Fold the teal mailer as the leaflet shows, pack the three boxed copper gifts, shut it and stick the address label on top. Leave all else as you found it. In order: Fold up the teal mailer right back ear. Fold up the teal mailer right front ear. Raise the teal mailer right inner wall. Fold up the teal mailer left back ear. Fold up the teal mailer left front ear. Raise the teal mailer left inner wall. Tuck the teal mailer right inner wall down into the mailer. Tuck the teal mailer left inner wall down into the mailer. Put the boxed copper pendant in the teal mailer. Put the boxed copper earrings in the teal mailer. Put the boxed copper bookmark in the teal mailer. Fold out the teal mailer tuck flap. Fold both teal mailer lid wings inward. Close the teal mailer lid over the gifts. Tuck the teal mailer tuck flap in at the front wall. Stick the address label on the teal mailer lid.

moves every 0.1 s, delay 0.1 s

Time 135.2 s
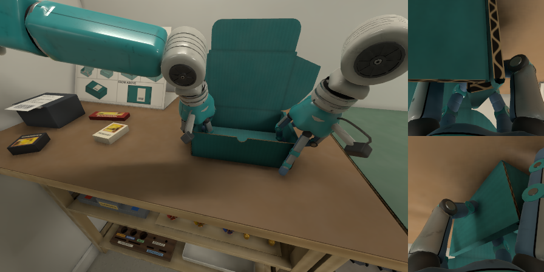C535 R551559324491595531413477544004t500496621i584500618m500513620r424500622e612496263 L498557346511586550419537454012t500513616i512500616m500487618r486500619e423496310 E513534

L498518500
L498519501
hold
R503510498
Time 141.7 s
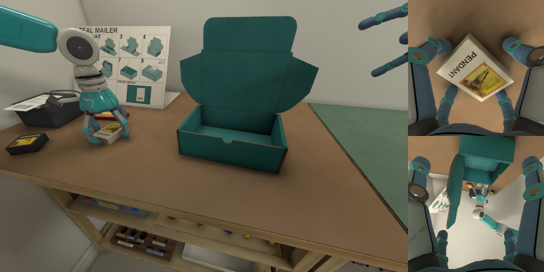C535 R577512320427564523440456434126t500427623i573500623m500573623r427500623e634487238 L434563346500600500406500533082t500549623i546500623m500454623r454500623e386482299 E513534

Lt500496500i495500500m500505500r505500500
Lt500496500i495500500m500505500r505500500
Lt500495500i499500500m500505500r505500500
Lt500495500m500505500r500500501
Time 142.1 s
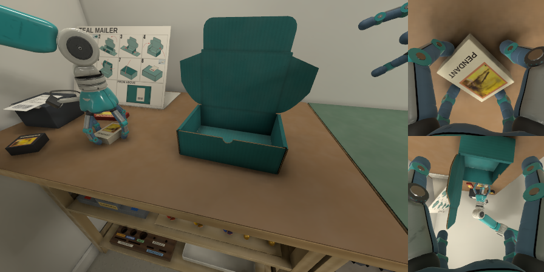C535 R577512320427564523440456434126t500427623i573500623m500573623r427500623e634487238 L434563346500600500406500533072t500545623i543500623m500459623r457500623e386482299 E513534

Lt500495500m500505500
Lt500495500m500505500
Lt500495500m500505500
Lt500495500m500505500
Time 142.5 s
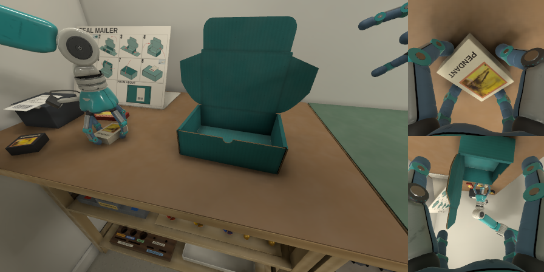C535 R577512320427564523440456434126t500427623i573500623m500573623r427500623e634487238 L434562346500600500406500533061t500538623i543500623m500465623r457500623e386482299 E513534

Lt500495500m500505500
Lt500495500m500505500
Lt500495500m500505500
Lt500499500i497500500m500502500r503500500
Lt500496499i492500499m500507498r508500499
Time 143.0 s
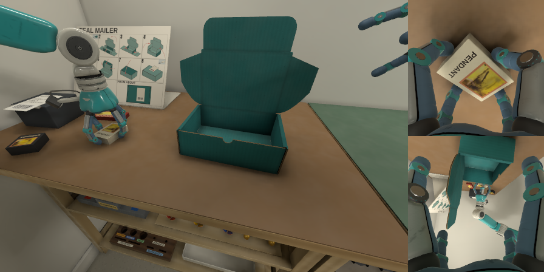C535 R577512320427564523440456434126t500427623i573500623m500573623r427500623e634487238 L434562346500600500406500533052t500534623i543500623m500469623r457500623e386482299 E513534

Lt500492498i486500498m500512496r514500498
Lt500490497i485500497m500514495r516500497
L499496499i486500498
L499491499m500513496
L500480500
L501469499r514500498
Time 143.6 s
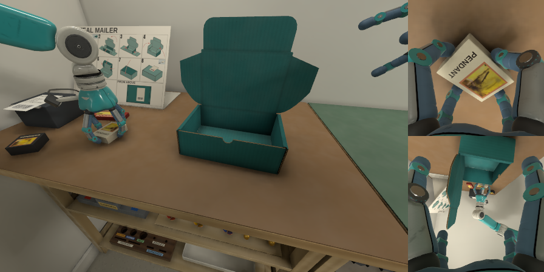C535 R577512320427564523440456434126t500427623i573500623m500573623r427500623e634487238 L433560346500600500406500533050t500533623i542500623m500469623r458500623e385480299 E513534

L501459499
L500452500
L500460499
L500480499
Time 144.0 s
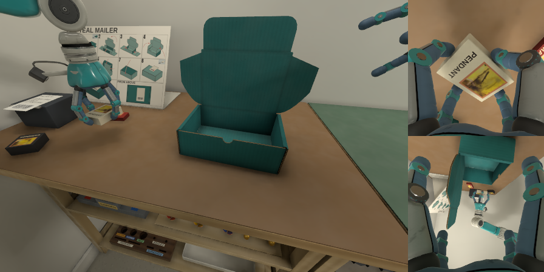C535 R577512320427564523440456434126t500427623i573500623m500573623r427500623e634487238 L434541346500600500406500533050t500533623i542500623m500469623r458500623e382472297 E513534

hold
hold
L500499499
hold
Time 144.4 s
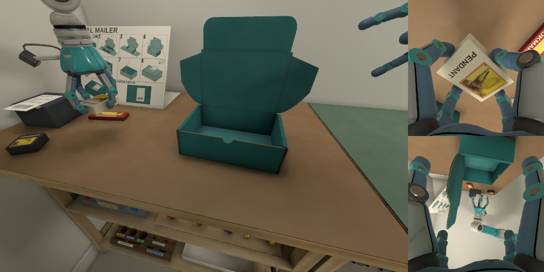C535 R577512320427564523440456434126t500427623i573500623m500573623r427500623e634487238 L434540346500600500406500533050t500533623i542500623m500469623r458500623e382472297 E513534

hold
L499498498
L499498497
hold
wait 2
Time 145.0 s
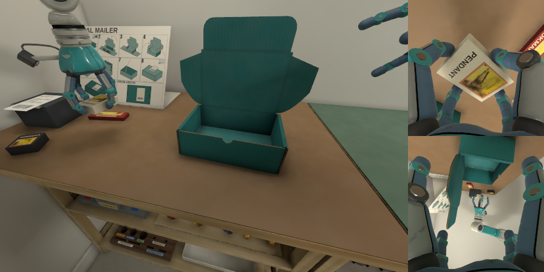C535 R577512320427564523440456434126t500427623i573500623m500573623r427500623e634487238 L434540345500600500406500533050t500533623i542500623m500469623r458500623e382471297 E513534

Rt500508500i491500500m500491500r509500500 L531499496500510500500e516501512
Rt500512500i488500500m500488500r513500500e501498500 L562498492500519500500e537504524
Rt500511500i489500500m500489500r512500500 L575497491500522501500e546508527
Rt500509499i490500499m500490499r511500499 L574497491501521500500e551507525
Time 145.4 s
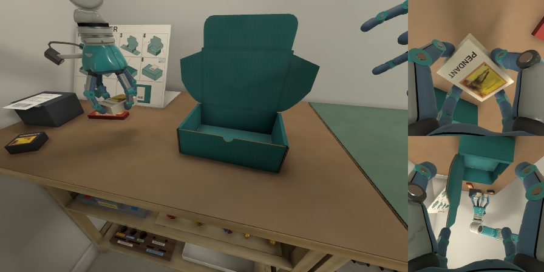C535 R577512320427564523440456434111t500438624i562500624m500562624r439500623e634486238 L455540343499600500415499553050t500533623i542500623m500469623r458500623e395473305 E513534

Rt500506500i490500500m500489500r512500500 L571498489500521500500e554507521
Rt500505500i489500500m500489500r512500500 L572498490500522500500e558507517
Rt500505500i489500500m500488500r513500500 L573498490500522500500e563505513
Rt500506500i489500500m500489500r512500500 L570501490500520500500e563506507
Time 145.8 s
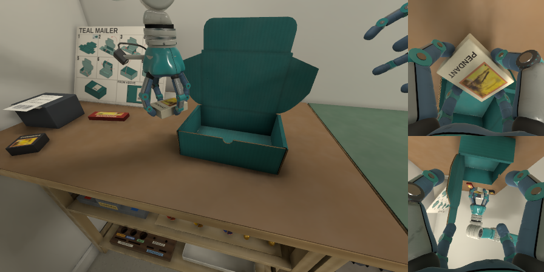C535 R577513320427564523440456434091t500445623i550500623m500550623r452500623e635486238 L487540338499600500437499578050t500533623i542500623m500469623r458500623e421476313 E513534

Rt500508500i489500500m500489500r512500500 L558512492500517499500e554511501
Rt500509500i488500500m500488500r512500500 L543526494501513499500e543517497
Rt500509500i488500500m500488500r512500500 L522538496501507499500e527523496
Rt500508500i488500500m500489500r505500500 L506541498e511525495
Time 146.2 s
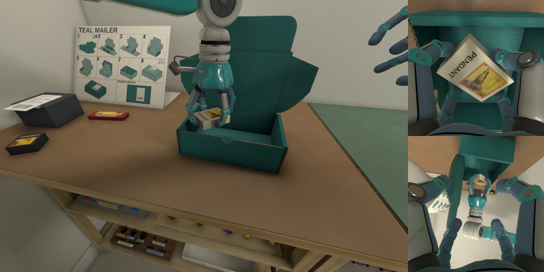C535 R577512320427564523440456434068t500455623i537500624m500536624r466500623e634486238 L506550336499600500454499589050t500533623i542500623m500469623r458500623e440482312 E513534

Rt500512500i494500500m500494500r505500500 L500533499e505519496
Rt500512500i495500500m500495500r503500500 L499521499
Rt500504499i497500499m500497499 L500509499500500500500
Rt500507498i487500496m500487496r513500496
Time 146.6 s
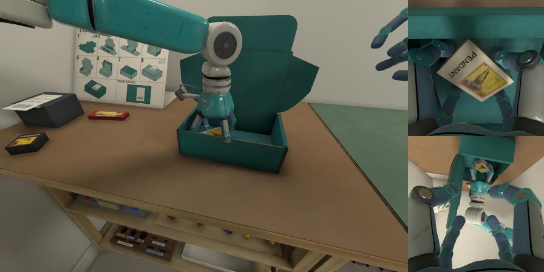C535 R577512320427564523440456434049t500467623i530500623m500529623r470500623e635486238 L507561336500600500454500589050t500533623i542500623m500469623r458500623e442488311 E513534

Rt500504500i499500500m500499500r501500500
Rt500507499i492500498m500492498r508500498
Rt500501501i505500502m500505502r495500502
Ri504500501
L500498500t500496499i493500499m500506498r507500499
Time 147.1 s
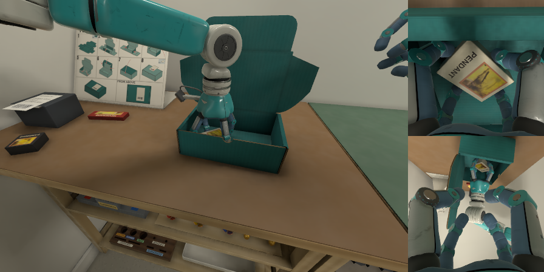C535 R577512320427564523440456434039t500472623i524500622m500524622r475500622e635486238 L507561336500600500454500589050t500533623i542500623m500469623r458500623e442488311 E513534

L500497502500499499500t500499500i499500500m500501500r501500500
L500493502t500502500i502500500m500499500r499500500
L500487500t500503500i503500500m500497500r497500500
L500476499t500504500i504500500m500496500r496500500
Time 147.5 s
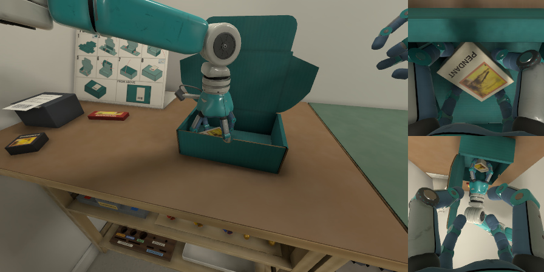C535 R577512320427564523440456434044t500471623i528500623m500528623r472500623e635486238 L507560337500600500453500588054t500535623i544500623m500468623r457500623e441487311 E513534

L500463499t500510500i507500500m500488500r492500500
L498457499t500514500i510500500m500484500r490500500
L494457501i506500500m500486500r494500500
L478469500i501500500r499500500
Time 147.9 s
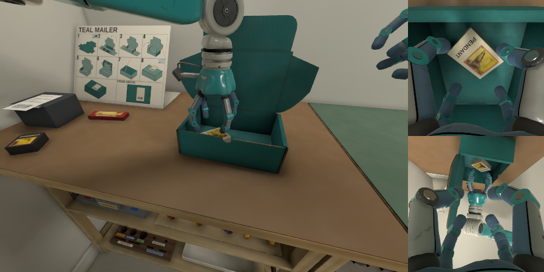C535 R577512320427564523440456434044t500471623i528500623m500528623r472500623e635486238 L506544337501600500453500588077t500546623i551500623m500456623r449500623e438479313 E513534

L453485499499502500500i498500500r502500500e454488502
L436497497499503500500
L431499496500503500500
L433499496500503500500
